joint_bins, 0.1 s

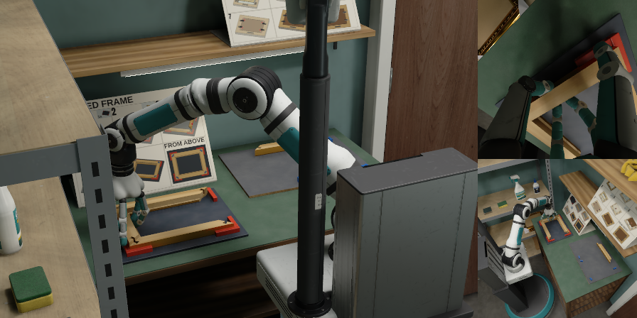R joints -45 40 80 1 60 134, 508 446 37, 0 1 -100, 1 -100 -1, 29, tips 0 -24 146, 89 -29 145, 14 18 146, -13 17 145, -92 -30 144. Torso joints 600. Base. Camera -1056 694 976, 84 -31 -44, -35 -94 -2

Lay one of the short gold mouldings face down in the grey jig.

128 129 128 128 127 128 23 128 128 128 128 128 128 128 128 128 128 128 128 128 128 128 128 128 128 128
